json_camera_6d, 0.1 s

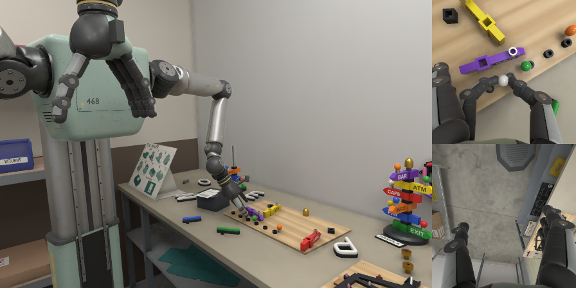R -181 -56 468, 4 99 13, 63 -13 77, 126, tips 0 -75 145, 23 74 147, 0 74 147, -23 74 147. L 121 284 1185, 54 84 12, 1 14 -99, 13, tips 0 15 144, 23 -95 135, 0 -15 146, -23 -94 136. Base. Camera 485, -4 -99 -13
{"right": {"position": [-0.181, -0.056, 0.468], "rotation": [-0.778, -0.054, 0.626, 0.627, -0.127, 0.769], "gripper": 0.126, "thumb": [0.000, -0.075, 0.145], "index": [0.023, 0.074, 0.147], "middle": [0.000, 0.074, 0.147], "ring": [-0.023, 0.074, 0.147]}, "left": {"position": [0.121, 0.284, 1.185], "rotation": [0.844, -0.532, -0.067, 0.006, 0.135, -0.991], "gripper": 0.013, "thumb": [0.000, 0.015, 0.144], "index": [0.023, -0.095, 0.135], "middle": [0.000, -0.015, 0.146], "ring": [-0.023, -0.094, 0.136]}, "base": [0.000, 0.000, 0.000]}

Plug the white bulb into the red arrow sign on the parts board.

{"right": {"position": [-0.181, -0.056, 0.468], "rotation": [-0.778, -0.052, 0.626, 0.627, -0.128, 0.769], "gripper": 0.126, "thumb": [0.000, -0.075, 0.145], "index": [0.023, 0.074, 0.147], "middle": [0.000, 0.074, 0.147], "ring": [-0.023, 0.074, 0.147]}, "left": {"position": [0.121, 0.264, 1.181], "rotation": [0.844, -0.532, -0.066, 0.011, 0.140, -0.990], "gripper": 0.000, "thumb": [0.000, -0.016, 0.126], "index": [0.023, -0.088, 0.140], "middle": [0.000, 0.030, 0.113], "ring": [-0.023, -0.087, 0.140]}, "base": [0.000, 0.000, 0.000]}
